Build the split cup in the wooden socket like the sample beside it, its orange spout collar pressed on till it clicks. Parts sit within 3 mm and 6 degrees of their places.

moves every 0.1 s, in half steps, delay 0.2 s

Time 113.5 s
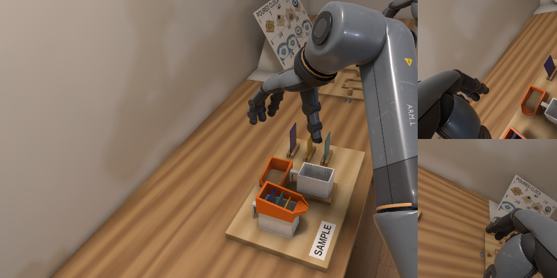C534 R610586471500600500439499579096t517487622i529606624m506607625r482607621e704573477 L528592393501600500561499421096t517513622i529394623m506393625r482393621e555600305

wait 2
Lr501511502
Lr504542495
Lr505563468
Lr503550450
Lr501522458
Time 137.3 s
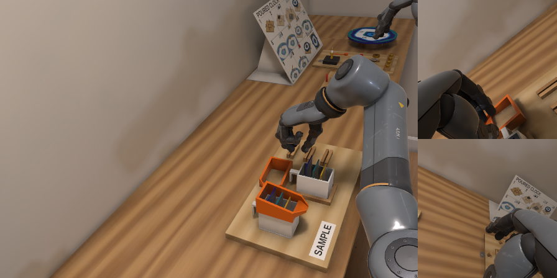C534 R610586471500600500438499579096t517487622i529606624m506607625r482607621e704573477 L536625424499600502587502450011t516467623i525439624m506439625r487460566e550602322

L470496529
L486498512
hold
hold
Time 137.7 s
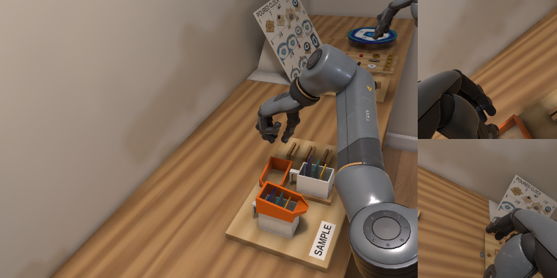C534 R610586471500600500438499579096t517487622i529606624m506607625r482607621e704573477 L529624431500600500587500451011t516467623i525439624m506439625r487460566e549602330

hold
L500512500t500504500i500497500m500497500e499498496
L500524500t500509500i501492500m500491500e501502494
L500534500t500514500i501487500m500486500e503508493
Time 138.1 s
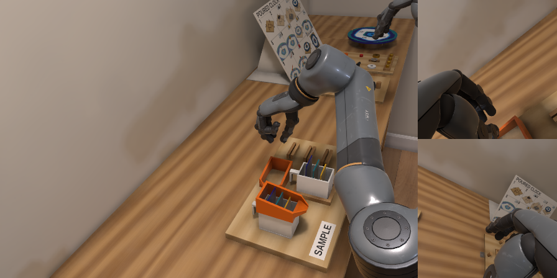C534 R610586471500600500438499579096t517487622i529606624m506607625r482607621e704573477 L529625430500600501587500451013t516468623i525438624m506439624r487460566e549602330

L502540500t500517500i502484500m500483500
L502546500t500518500i502483500m500483500
L500548500t500517500i502483500m500483500
L500546500500498500500m500489500
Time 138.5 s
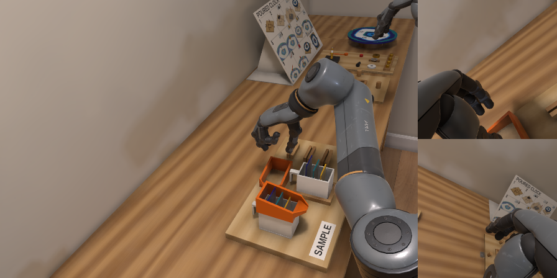C534 R610586471500600500438499579096t517487622i529606624m506607625r482607621e704573477 L529634430500600500587500451050t516486624i527420625m506419625r487460566e550605328

L500546500
L500542500
L500536500
L500526500
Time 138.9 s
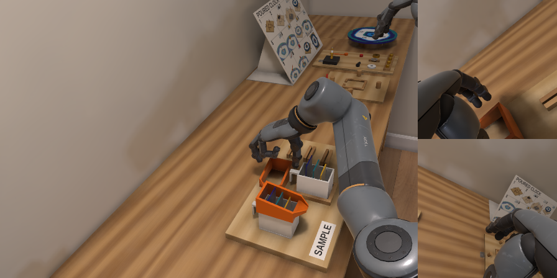C534 R610586471500600500438499579096t517487622i529606624m506607625r482607621e704573477 L529643430500600500588500452072t516497623i528409625m506409625r487460566e552608328

L500516500
L500508500
hold
hold
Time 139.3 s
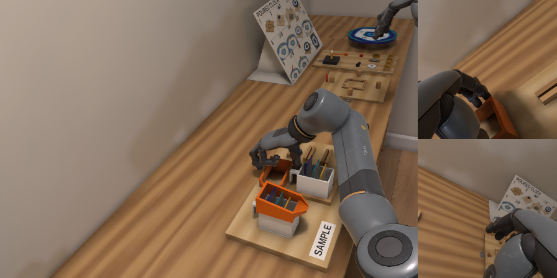C534 R610586471500600500438499579096t517487622i529606624m506607625r482607621e704573477 L529648430500600500588500452072t516498623i528409625m506409625r487460566e552610327

hold
Lt500493500i499506500m500506500
Lt500488500i499512500m500511500
Lt500487500i499512500m500512500
Lt500489500i499512500m500512500
Lt501494500i500503500m500503499
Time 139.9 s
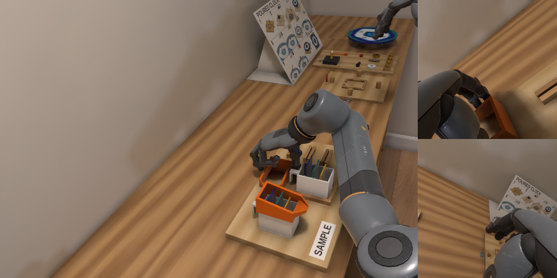C534 R610586471500600500438499579096t517487622i529606624m506607625r482607621e704573477 L529648430500600500588500452055t516489624i527418625m506418625r487460566e552610327

Lt502475496i499510499m500509497r500500498
Lt504458489i499518497m500517495r500500497
Lt505454486i498522496m500520494r500500497
L500496500t505454485i498525495m500523493r500500497
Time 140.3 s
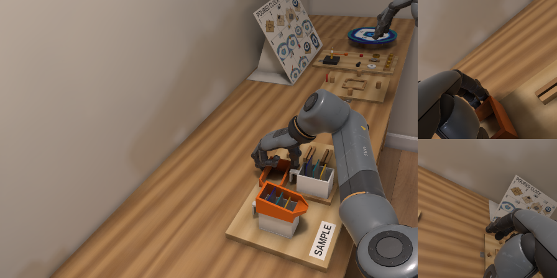C534 R610586471500600500438499579096t517487622i529606624m506607625r482607621e704573477 L529648430500600500588500452053t516488624i527419625m506419624r487460565e552610327

L500492500m500524493r500500497
L500478500r500500497
L502456500r500500497
L502432500e487470508
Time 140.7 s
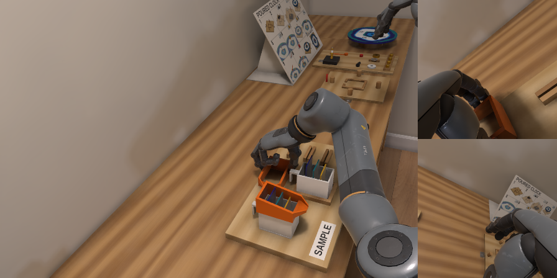C534 R610586471500600500438499579096t517487622i529606624m506607625r482607621e704573477 L528646430500600500588500452051t515487624i527419625m506419624r487460561e552609327

L500414498r500499498
L503412495500490500500
L511430490500474500500
L518456485500452500500t506455485r500499498
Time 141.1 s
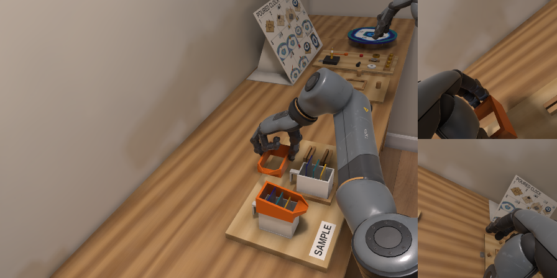C534 R610586471500600500438499579096t517487622i529606624m506607625r482607621e704573477 L529631430500600501588501453051t515487624i527419625m506419624r487459558e550603329

L525482480500432498500e498498549
L529496479500422498500e491472546
L531500479498422498500e475400534
L529502477498422500500e474350526
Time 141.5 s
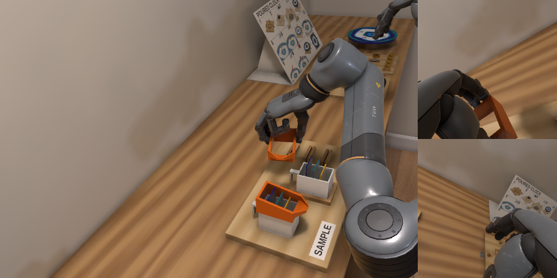C534 R610586471500600500438499579096t517487622i529606624m506607625r482607621e704573477 L533623427500600501600500491051t515487624i527419625m506419624r487458556e548601338

L524502472498420500500
L524500472500418498500e504372540
L524500472500418498500e512394539
L522498474500424498500e515424532
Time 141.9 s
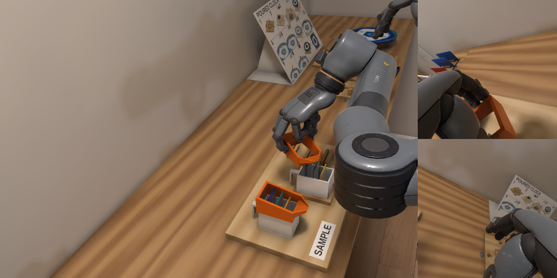C534 R610586471500600501439499579096t517487622i529606624m506607625r482607621e704573477 L539623422499600500588500548051t515487624i527419625m506419624r487458556e545571346

L518500483500448498500e510460523
L508504489500472498500e504488512
L512508500498488498500t507455485r500499500e508474515
L519514507495494497500e530420534
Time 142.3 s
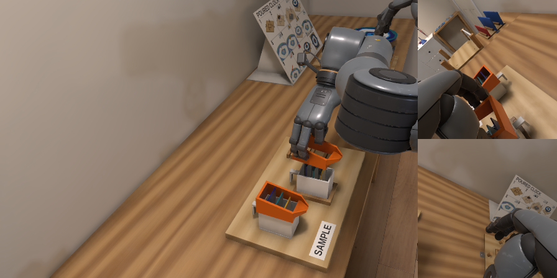C534 R610586471500600500438499579096t517487622i529606624m506607625r482607621e704573477 L544623417499600501557500582051t515487624i527419625m506419624r487458556e547561350

L508504499498490498500e552376536
L493490491502488502500e547398517
L491490491e523456503
hold
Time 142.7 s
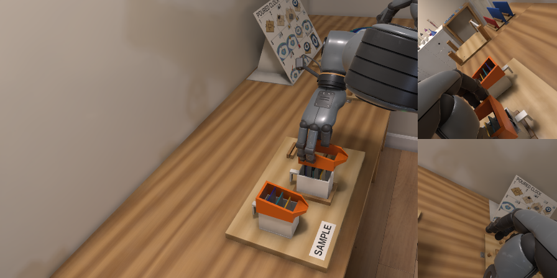C534 R610586471500600500438500579096t517487622i529606624m506607625r482607621e704573477 L545624417500600499550500587051t517487624i527419625m506419624r486457556e556542356

hold
hold
hold
hold
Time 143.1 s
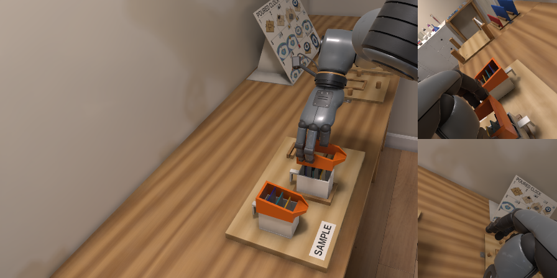C534 R610586471500600500438500579096t517487622i529606624m506607625r482607621e704573477 L544624416500600500549500587051t517487624i527419625m506419624r486457556e556541356

L502498500
hold
hold
hold
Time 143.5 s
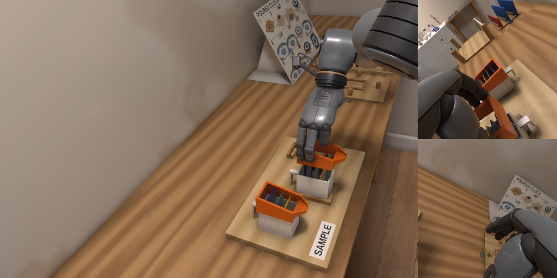C534 R610586471500600500438499579096t517487622i529606624m506607625r482607621e704573477 L544624416500600500549500587051t517487624i527419625m506419624r486457556e556541356

L502508500493500507500
L502516500488498512500e521486541
L500514500491498507500e524480537
L500506502e513490516
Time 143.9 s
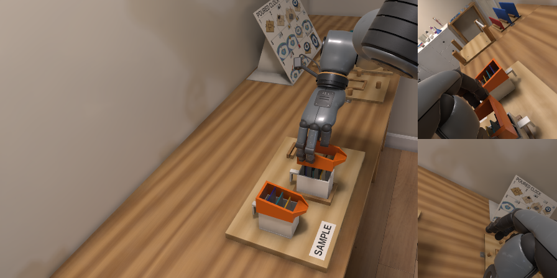C534 R610586471500600501438499579096t517487622i529606624m506607625r482607621e704573477 L544626416496600495548506587051t517487624i527419625m506419624r486457556e558540360

L500506498
L497506494
L497504492
L497504494
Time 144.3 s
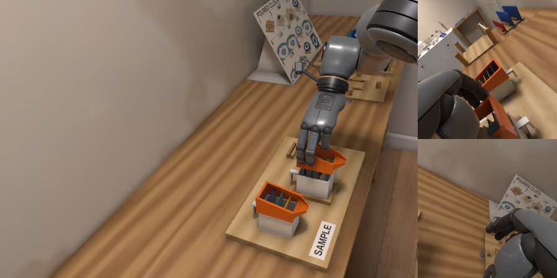C534 R610586471500600500438499579096t517487622i529606624m506607625r482607621e704573477 L544627416495600494548508588051t517487624i527419625m506419624r486457556e560539362

L500504500
L503504504e505496509
L503504506e508494513
L503504504e505496509
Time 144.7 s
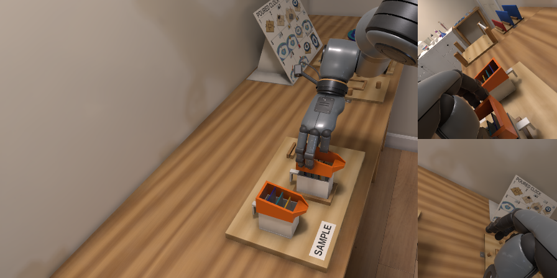C534 R610586471500600500438499579096t517487622i529606623m506607625r482607621e704573477 L544628416495600494548507588051t517487624i527419625m506419624r486457556e560538362

L502504500
L499504496
L497504494
L497504494
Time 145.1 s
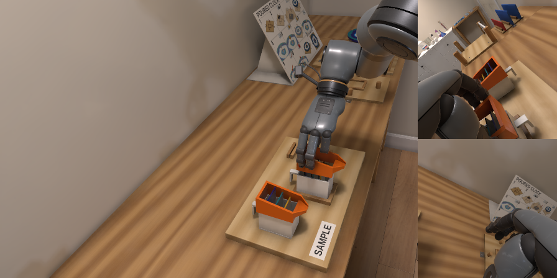C534 R610586471500600500438499579096t517487622i529606624m506607625r482607621e704573477 L544629416495600494548508588051t517487624i527419625m506419624r486457556e560538363

L500504500
L501504504
L503504506e508496511
L503504504e510494511
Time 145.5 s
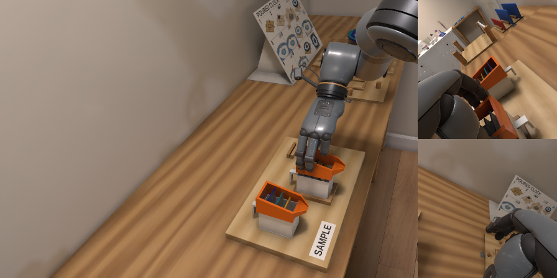C534 R610586471500600500438499579096t517487622i529606624m506607625r482607621e704573477 L544630416495600494548507588051t517487624i527419625m506419624r486457556e560538364

L502502500
L499504496
L497504494
L497504494
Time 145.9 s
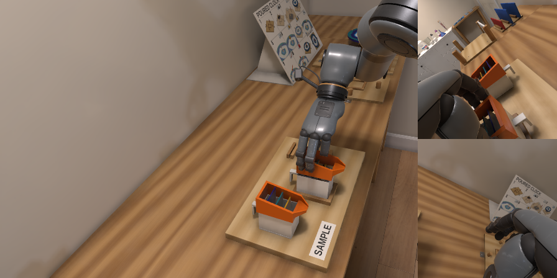C534 R610586471500600500438499579096t517487622i529606624m506607625r482607621e704573477 L544631416495600494548508588051t517487624i527419625m506419624r486457556e561538365

L498504498502500500500
L500504500504500497500
L500502500507500495500
L500502500511500494500
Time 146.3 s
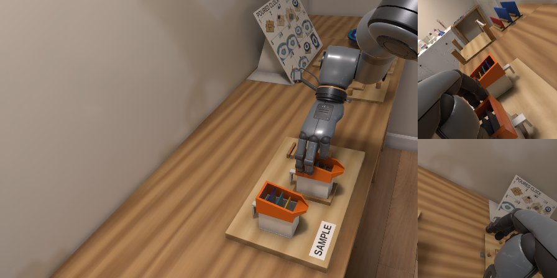C534 R610586471500600500438499579096t517487622i529606624m506607625r482607621e704573477 L544632415495600496548506588051t517487624i527419625m506419624r486457556e561538364

hold
hold
hold
hold
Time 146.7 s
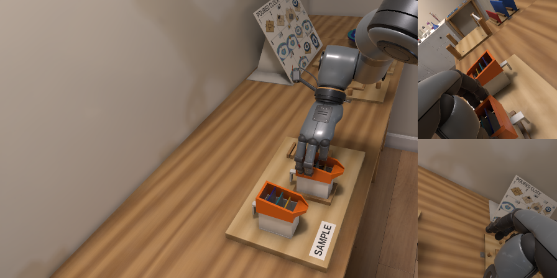C534 R610586471500600500438499579096t517487622i529606624m506607625r482607621e704573477 L544632415498600501548500588051t517487624i527419625m506419624r486457556e559538361

hold
L500500498
L497502496
hold
hold
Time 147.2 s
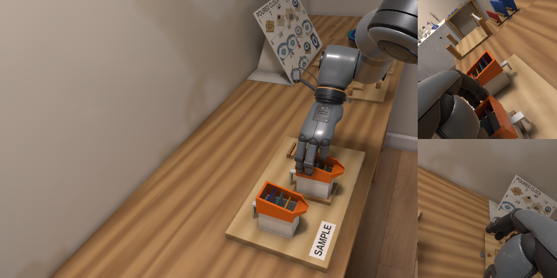C534 R610586471500600500438499579096t517487622i529606624m506607625r482607621e704573477 L544632415498600501548500588051t517487624i527419625m506419624r486457556e559538361

Lt505454485m500523494
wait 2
L500502500500502500500
L500506500
L502510498e503498504
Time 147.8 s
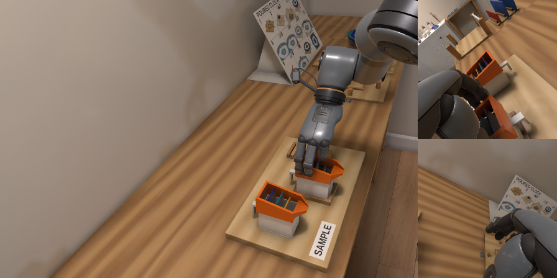C534 R610586471500600500438499579096t517487622i529606624m506607625r482607621e704573477 L544633415498600501548500588051t516487624i527419625m506419625r486457556e559538361

L506520499502502502500e520482521
L506526499503502504500e552456547
L504534497503500506500e568452560
L502540498503500506500e564468557
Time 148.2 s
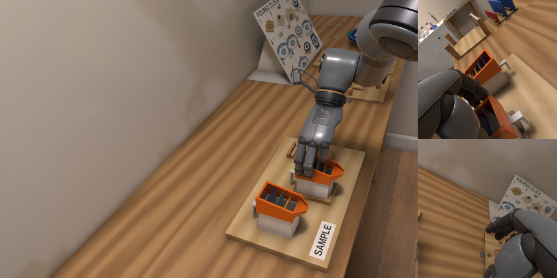C534 R610585471500600501438499579096t517487622i529606624m506607625r482607621e704573477 L544634415497600502549500587051t517487624i527419625m506419624r486457556e565533365

L499542496503500504500e543488542
Le518504525
hold
hold
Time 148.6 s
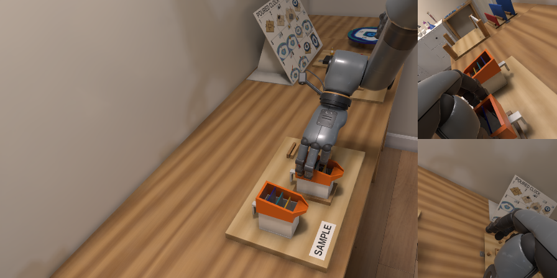C534 R611585470499600501438499579096t517487622i529606624m506607625r482607621e704573477 L544634415491599505549500587051t517487623i527419625m506419624r486457556e575526372

hold
L498530498497500494500
L498520498495500491500
L498510498495498491500
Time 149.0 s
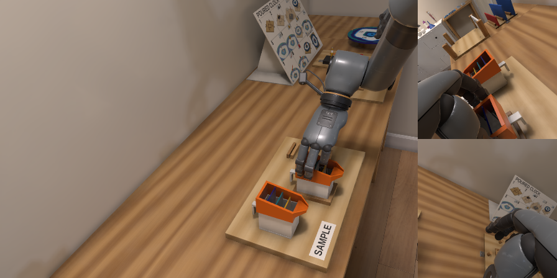C534 R611585470499600501438499579096t517487622i529606624m506607625r482607621e704573477 L544634415492600505549500587051t517487623i527419625m506419624r486457556e575526371

L500502498
L500496498498500498500
L500492498
L500492500
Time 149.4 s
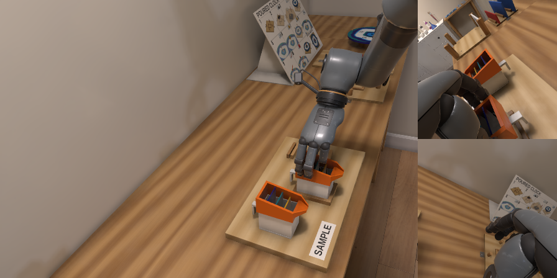C534 R610586471500600500439499579096t517487622i529606624m506607625r482607621e704573477 L544633415496600502549500587051t516487624i527419625m506419625r486457556e574526371

L500494500
hold
hold
L500506500500500498500
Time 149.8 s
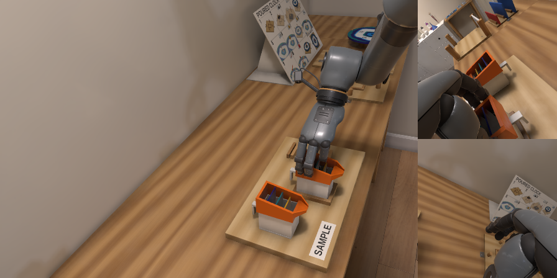C534 R610586471500600500438499579096t517487622i529606624m506607625r482607621e704573477 L544632415496600502549500587051t516487624i527419625m506419625r486457556e574526370

L500512500499500496500
L500510500
hold
hold
Lt502475496i499513499m500512498
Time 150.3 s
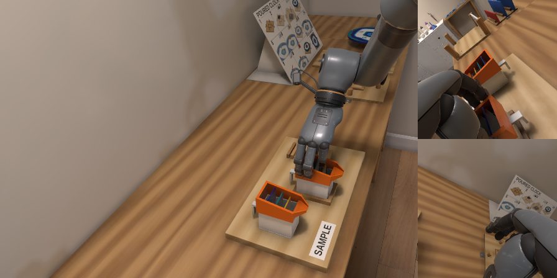C534 R610586471500600500438499579096t517487622i529606624m506607625r482607621e704573477 L544634415498600501549500587051t516487624i527419625m506419625r486457556e573527371

Lt499500500i500501500m500501500
Lt500501500i500499500m500499500
Lt500501500i500498500m500498500
Lt500501500i500498500m500498500
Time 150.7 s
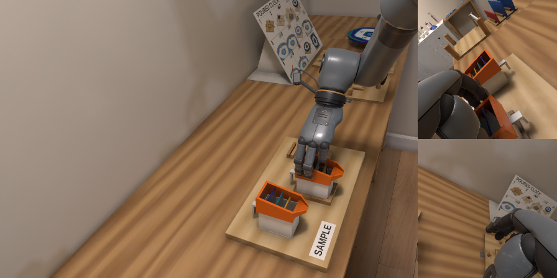C534 R610586471500600500438499579096t517487622i529606624m506607625r482607621e704573477 L543634415497600501549500587055t516489624i527418625m506418625r486457556e573527371

Lt500501500i500497500m500498500
Lt500508499i501493500m500493500r500501504
Lt501511500i501488500m500488500r500503506
Lr500502507
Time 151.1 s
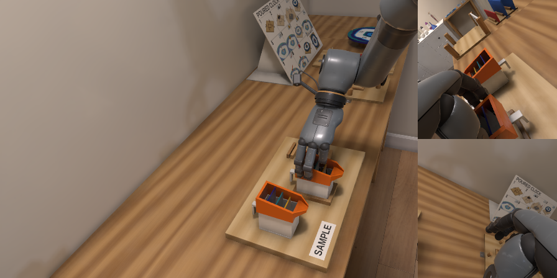C534 R610586471500600500438499579096t517487622i529606624m506607625r482607621e704573477 L544634415498600501549500587059t516491624i527415625m506416625r486457556e573527371

Lt500504500i500496500m500495500r500501505
Li500501500m500500499r500500504
Lt500499500m500501500
L500490500r500500502
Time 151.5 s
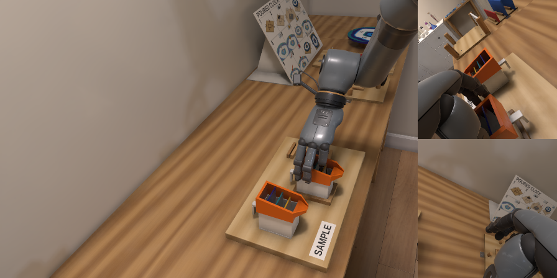C534 R610586471500600500438499579096t517487622i529606624m506607625r482607621e704573477 L544634415498600501549500587080t517501623i528405625m506405625r487460564e573527371

L500472500
L500450500
L500430498
L502422500e498478460
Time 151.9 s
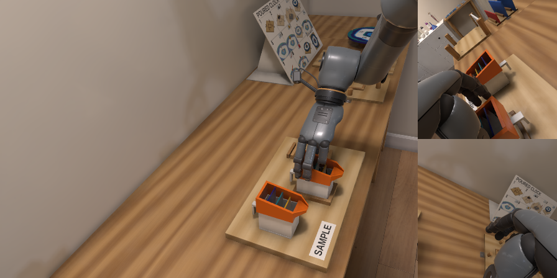C534 R610586471500600500438500579096t517487622i529606624m506607625r482607621e704573477 L544628415498600502549500587078t517501623i528406625m506406625r487460567e574524368

L502424500e494484462
L498438498
L498458500
L500476500
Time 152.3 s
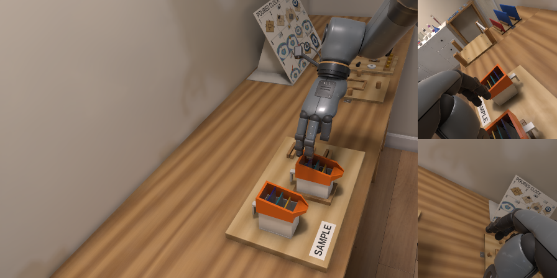C534 R610586471500600500438499579096t517487622i529606624m506607625r482607621e704573477 L544614415498600502549499587078t517501623i528406625m506406625r487460567e574520360

L500490500
L500498500
hold
hold
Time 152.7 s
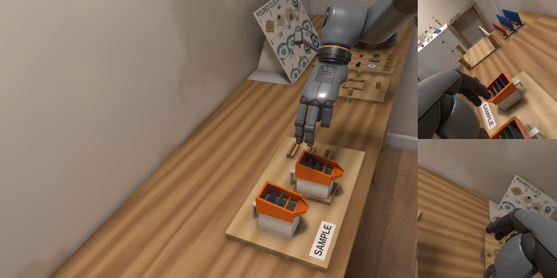C534 R610586471500600500438499579096t517487622i529606624m506607625r482607621e704573477 L544609415498600502549500587078t517501623i528406625m506406625r487460567e574519359

hold
hold
hold
hold
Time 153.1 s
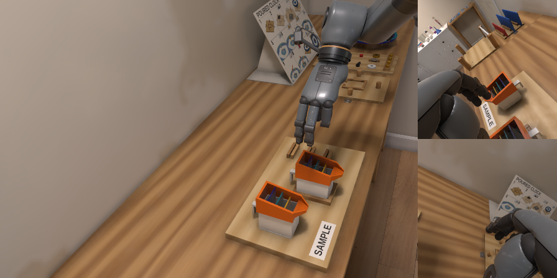C534 R610586471500600500438499579096t517487622i529606624m506607625r482607621e704573477 L544609415498600501549500587078t517501623i528406625m506406625r487460567e574519359

hold
hold
hold
hold
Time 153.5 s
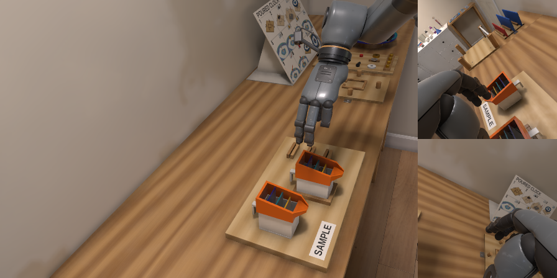C534 R610586471500600500438499579096t517487622i529606624m506607625r482607621e704573477 L544609415498600501549500587078t517501623i528406625m506406625r487460567e574519359

done
